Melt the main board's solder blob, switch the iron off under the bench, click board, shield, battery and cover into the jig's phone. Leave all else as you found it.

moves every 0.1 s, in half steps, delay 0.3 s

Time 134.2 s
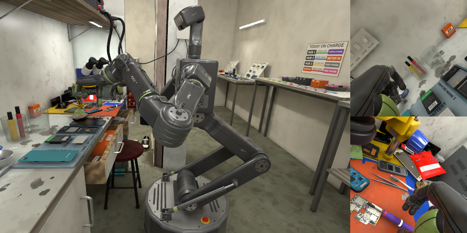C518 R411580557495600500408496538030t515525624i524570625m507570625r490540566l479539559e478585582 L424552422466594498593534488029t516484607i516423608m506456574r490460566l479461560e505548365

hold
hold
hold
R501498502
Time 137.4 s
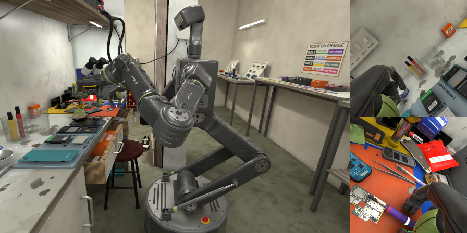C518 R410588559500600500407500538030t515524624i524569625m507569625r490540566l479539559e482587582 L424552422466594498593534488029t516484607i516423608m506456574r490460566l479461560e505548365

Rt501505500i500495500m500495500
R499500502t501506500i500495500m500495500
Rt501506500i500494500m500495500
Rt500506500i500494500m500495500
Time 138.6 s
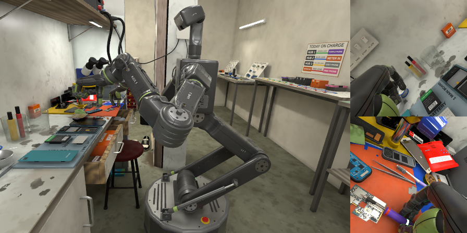C518 R410588559500600500407500538009t515532625i524556626m506557626r490540566l479539559e482587582 L424552422466594498593534488029t516484607i516423608m506456574r490460566l479461560e505548365

Rr500500497l500500498
Rr500500497l500500498
R500494500501500502500
R502482501503500503500r500501497l500501498
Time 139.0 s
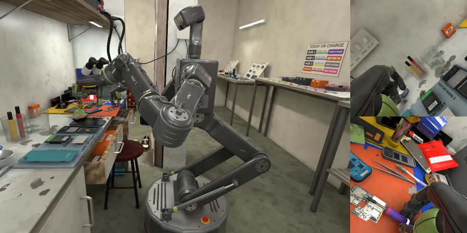C518 R410588559500600500407500538008t515534625i523557626m507557625r491540562l480539556e482587582 L424552422466594498593534488029t516484607i516423608m506456574r490460566l479461560e505548365

R506470502506502502500
R510474503512502501500
R512486501518502503500r499501499l500501499
R513492504519502505500
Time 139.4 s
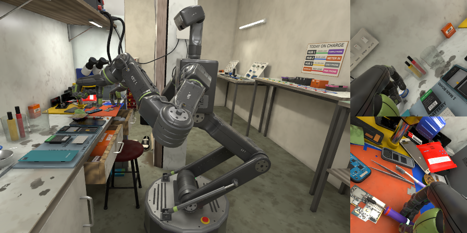C518 R410587559499600501407498538008t515534625i523557626m507557625r491540559l479540553e481587582 L424552422466594498593534488029t516484607i516423608m506456574r490460566l479461560e505548365

R515492504517502505500
R514490502517500505500m499493497r500501499l500501499e495480524
R511490497519500505500e481430576
R511492499520500504500e469388601
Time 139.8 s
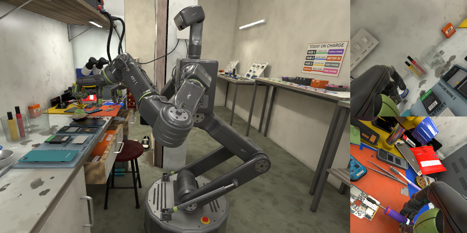C518 R412583560496599514408491539008t515534625i523557626m507557625r490541557l479541552e479585584 L424552422466594498593534488029t516484607i516423608m506456574r490460566l479461560e505548365

R513494506518502503500e468382582
R513496506514502502500e473404551
R511496505510502501500e481428530
Re490460514
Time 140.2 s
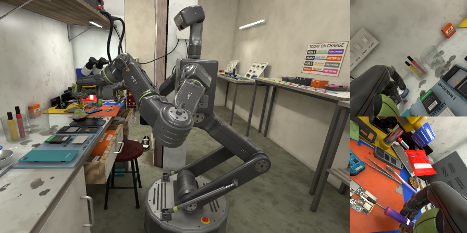C518 R414581560493596527409483537008t515534625i523557626m506557625r490542556l478542551e476572596 L424552422466594498593534488029t516484607i516423608m506456574r490460566l479461560e505548365

hold
hold
hold
hold
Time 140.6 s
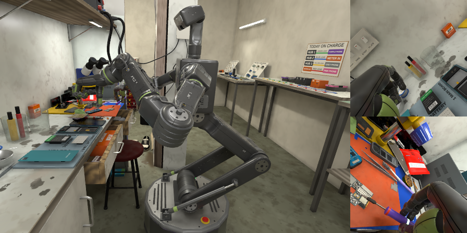C518 R416581562492593535410479537008t515534625i523557626m506557625r490542556l478542551e471556604 L424552422466594498593534488029t516484607i516423608m506456574r490460566l479461560e505548365

hold
hold
hold
R502504501
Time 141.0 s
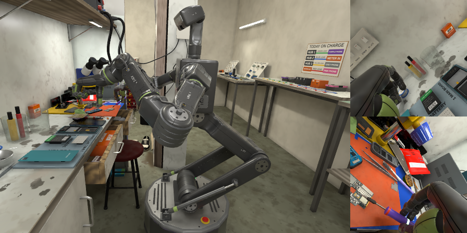C518 R416581562493594534410479537008t515534625i523557626m506557625r490542556l478542551e471556604 L424552422466594498593534488029t516484607i516423608m506456574r490460566l479461560e505548365

R502508501
R502510501
R500510500
hold
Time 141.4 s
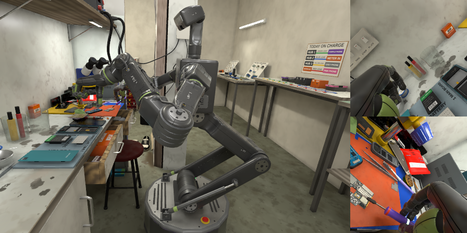C518 R416581561493594534409479537008t515534625i523557626m506557625r490542556l478542551e472556604 L424552422466594498593534488029t516484607i516423608m506456574r490460566l479461560e505548365

hold
hold
hold
hold
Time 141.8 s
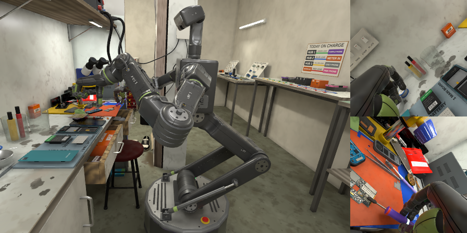C518 R416583561492594534409479537008t515534625i523557626m506557625r490542556l478542551e472557604 L424552422466594498593534488029t516484607i516423608m506456574r490460566l479461560e505548365

hold
hold
hold
hold
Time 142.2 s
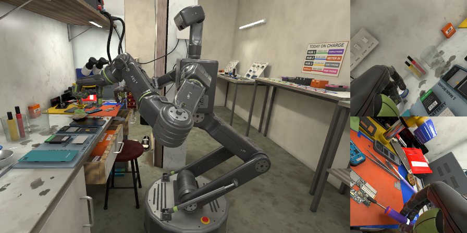C518 R416583561492594534409479537008t515534625i523557626m506557625r490542556l478542551e472557604 L424552422466594498593534488029t516484607i516423608m506456574r490460566l479461560e505548365

hold
hold
hold
hold
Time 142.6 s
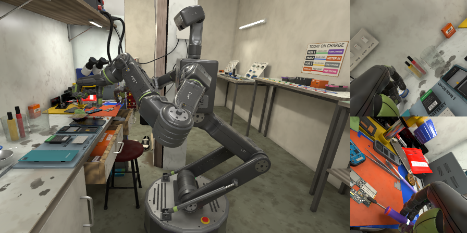C518 R416583561492594534409479537008t515534625i523557626m506557625r490542556l478542551e472557604 L424552422466594498593534488029t516484607i516423608m506456574r490460566l479461560e505548365

hold
hold
hold
Rt502514495i499491496r500501499
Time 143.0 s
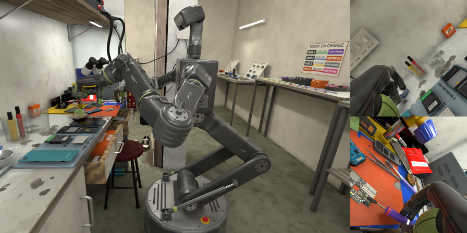C518 R416583561492594534409479537008t515534625i523557626m506557625r490542556l478542551e472557604 L424552422466594498593534488029t516484607i516423608m506456574r490460566l479461560e505548365

hold
hold
hold
hold
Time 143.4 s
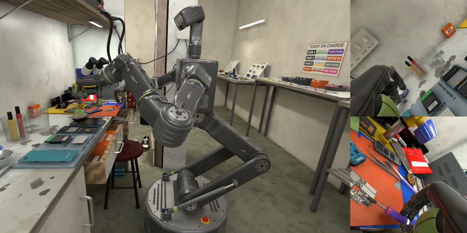C518 R416583561492594534409479537008t515534625i524556626m506557625r490542556l478542551e472557604 L424552422466594498593534488029t516484607i516423608m506456574r490460566l479461560e505548365

hold
hold
hold
hold
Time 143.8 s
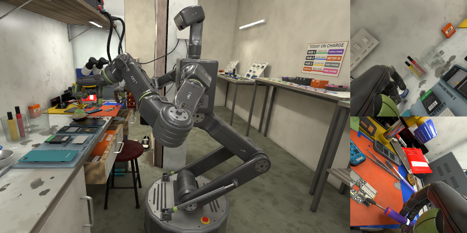C518 R416583561492594534409479537008t515533624i524556625m506557625r490543556l478542551e472557604 L424552422466594498593534488029t516484607i516423608m506456574r490460566l479461560e505548365

hold
hold
hold
hold
